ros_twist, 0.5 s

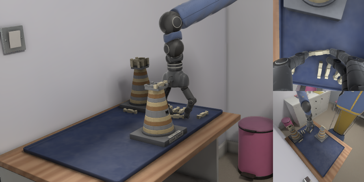R 670 -248 32, 0 -1 -100, 99 10 -1, 60, tips 0 -42 176, 15 43 178, -15 37 178. Base. Camera -23 945 515, 58 -77 -27, -81 -58 -7

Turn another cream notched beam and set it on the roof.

twist: {linear: {x: -0.001, y: 0.047, z: 0.112}, angular: {x: 0.00, y: 0.01, z: 0.33}}
gripper: {position: 0.058}
thumb: {thumb_x: 0.000, thumb_y: -0.004, thumb_z: 0.000}
index: {index_x: 0.000, index_y: 0.002, index_z: 0.000}
middle: {middle_x: 0.000, middle_y: 0.004, middle_z: -0.001}
cmd_vel: {linear: {x: 0.000, y: 0.000}, angular: {z: 0.000}}
